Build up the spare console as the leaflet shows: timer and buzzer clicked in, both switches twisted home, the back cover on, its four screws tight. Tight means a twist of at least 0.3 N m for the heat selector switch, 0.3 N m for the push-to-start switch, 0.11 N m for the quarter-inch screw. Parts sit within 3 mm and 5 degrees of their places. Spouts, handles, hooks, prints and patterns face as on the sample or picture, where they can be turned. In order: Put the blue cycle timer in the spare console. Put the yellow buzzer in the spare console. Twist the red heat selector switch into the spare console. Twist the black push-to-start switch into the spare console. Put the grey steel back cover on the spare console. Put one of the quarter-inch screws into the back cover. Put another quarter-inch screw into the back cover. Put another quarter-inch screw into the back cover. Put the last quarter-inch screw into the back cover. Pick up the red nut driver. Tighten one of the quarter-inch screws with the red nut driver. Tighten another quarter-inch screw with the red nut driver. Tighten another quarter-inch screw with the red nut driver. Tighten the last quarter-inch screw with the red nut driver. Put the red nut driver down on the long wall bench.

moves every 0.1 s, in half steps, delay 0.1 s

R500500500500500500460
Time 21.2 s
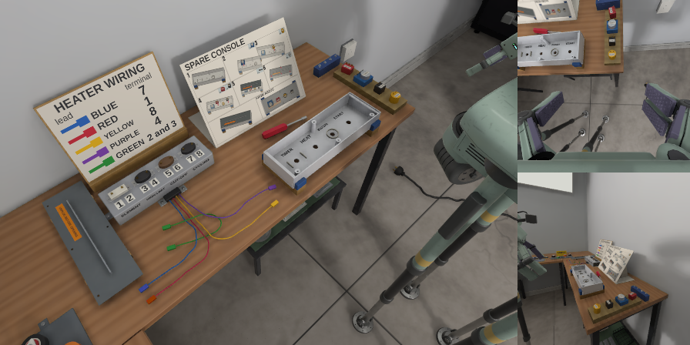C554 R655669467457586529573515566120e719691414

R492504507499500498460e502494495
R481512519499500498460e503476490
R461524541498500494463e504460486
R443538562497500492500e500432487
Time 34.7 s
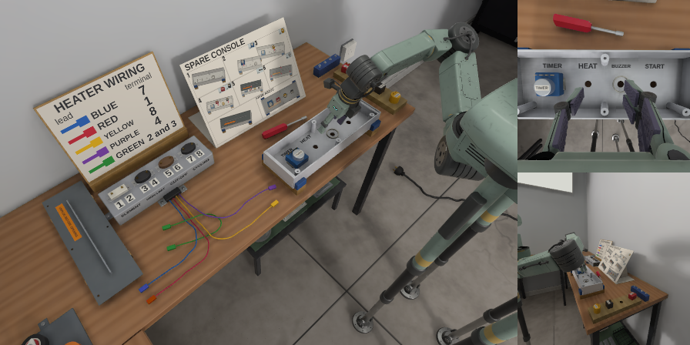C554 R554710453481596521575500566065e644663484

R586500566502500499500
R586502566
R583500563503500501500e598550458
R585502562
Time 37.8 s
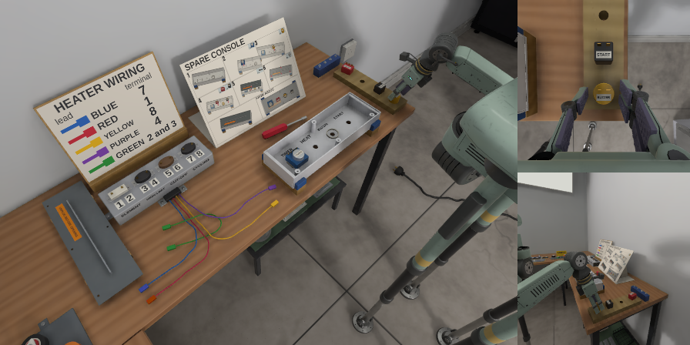C554 R622726504477594526575500566051e707703443

hold
hold
hold
R500500500500500500473
hold
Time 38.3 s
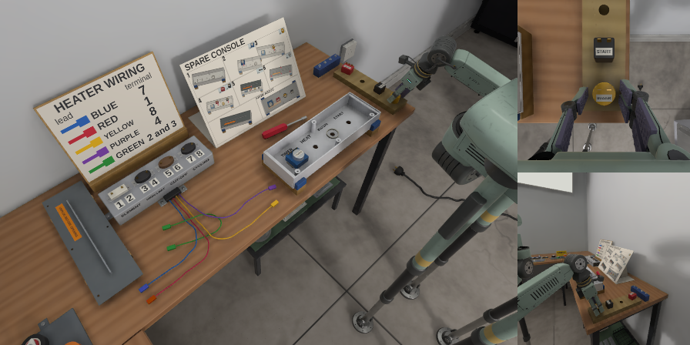C554 R622728504477594526575500566051e707704443

hold
hold
hold
hold
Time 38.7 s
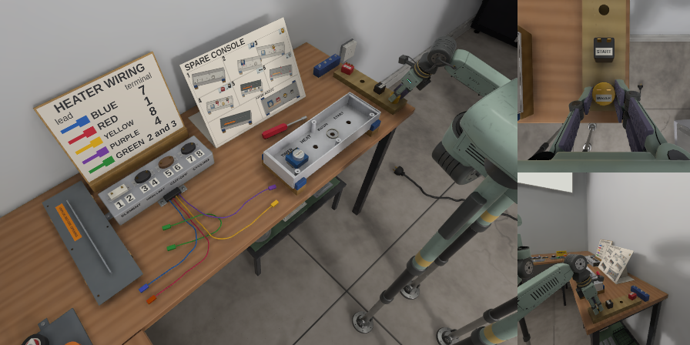C554 R622728504477594526575500566035e707704443

hold
hold
R500490500
R500472500
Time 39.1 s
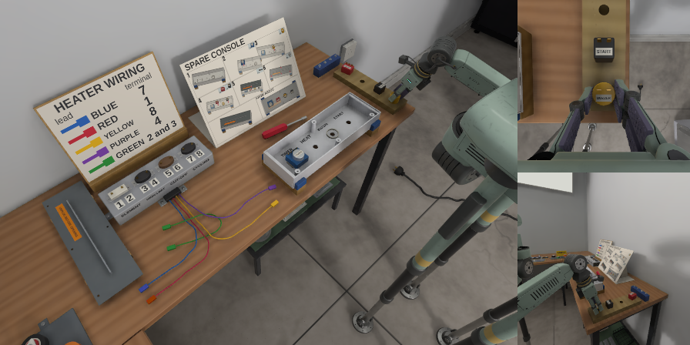C554 R622728504477594526575500566034e707704443

R497444497
R489416493
R470406481
R445420464
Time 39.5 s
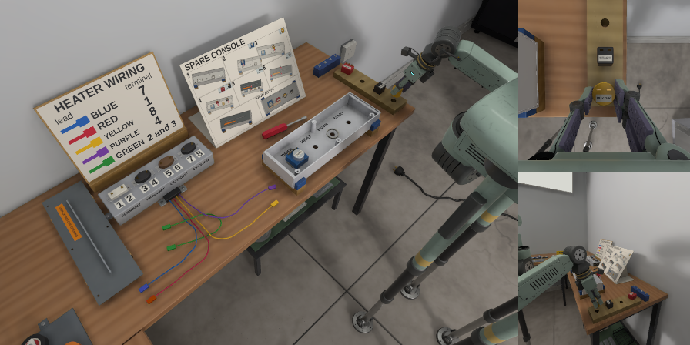C554 R621717503477594526575500566034e706697446

R426448449
R414474441
R408492434498498501500
R408500436e444466557
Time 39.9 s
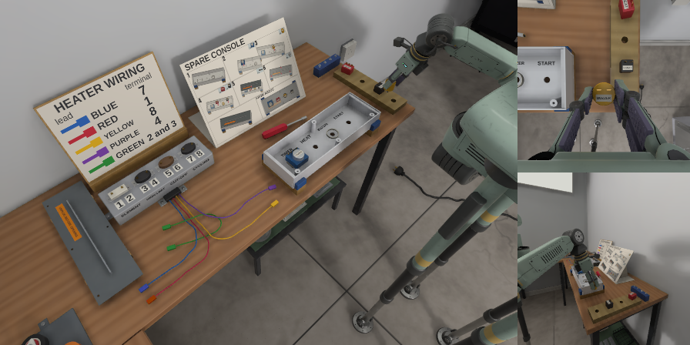C554 R607705493478594526576499566034e700684455

R406502435
R406500435
R408500434
R408500436
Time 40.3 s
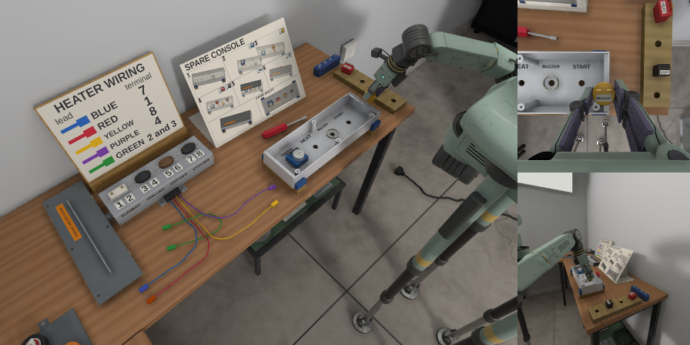C554 R587705480478594526575500566034e686675468

R408502436
R409508438
R420528445e402474536
R440560459e426502530
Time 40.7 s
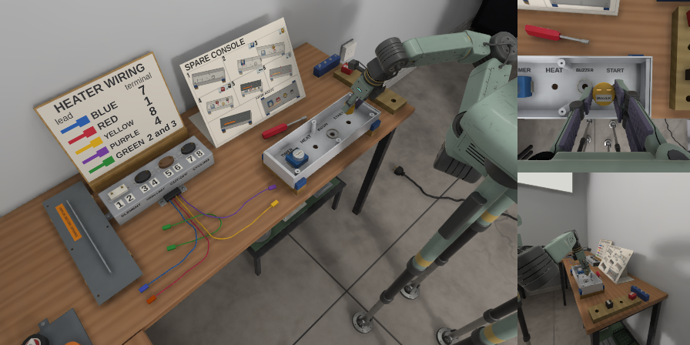C554 R568705466478594526575500566034e666664478

R467568477e458518519
R489550491
R499530498
hold
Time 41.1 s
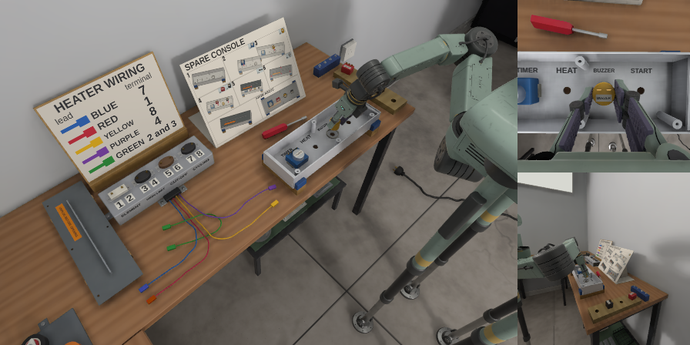C554 R559717460478594525575500566034e655665482

hold
hold
R500500500
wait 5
R500506500
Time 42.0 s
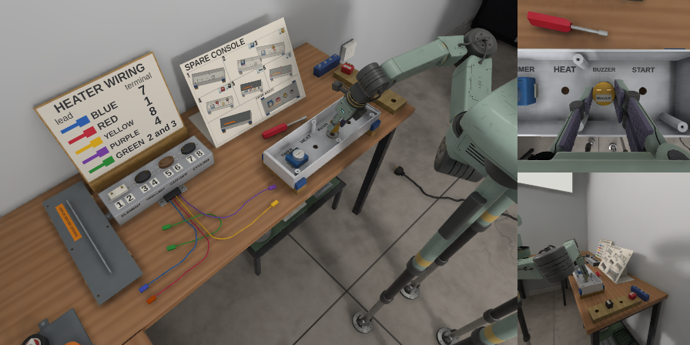C554 R559719460477594525575500566034e655666482

R500512500
R500520500
R500526500
R500530500
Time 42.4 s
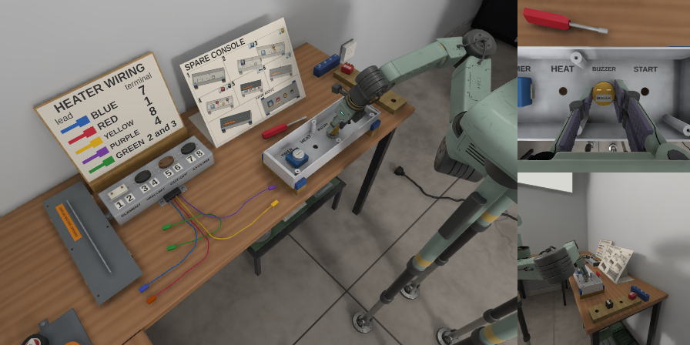C554 R559722460477594525575500566034e655667483

R500528500
R500528500
R500532500
R500538500
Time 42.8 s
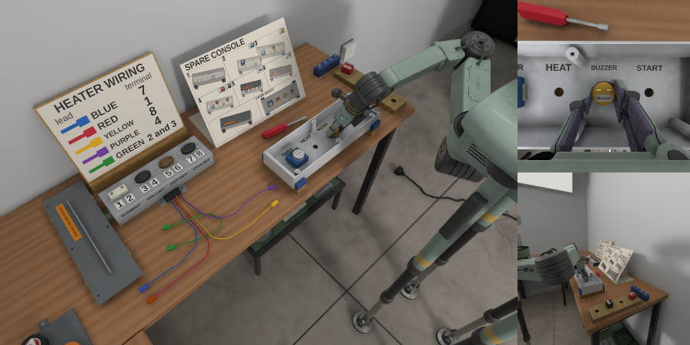C554 R559725460476593527575500566034e655668483

R500542500
R500542500
R500538500
R500528500
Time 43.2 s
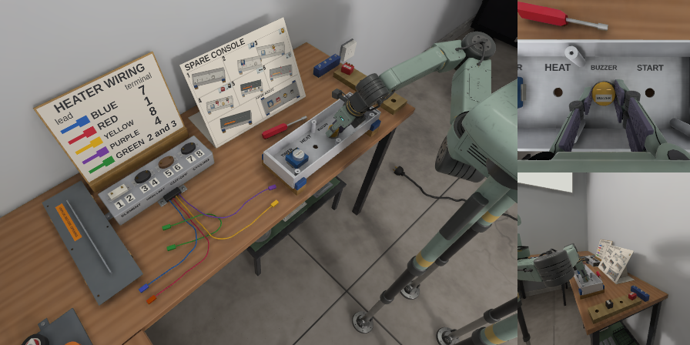C554 R559726460475593527575500566034e655669483

R500518500
R500512500
R500506500
R500504500
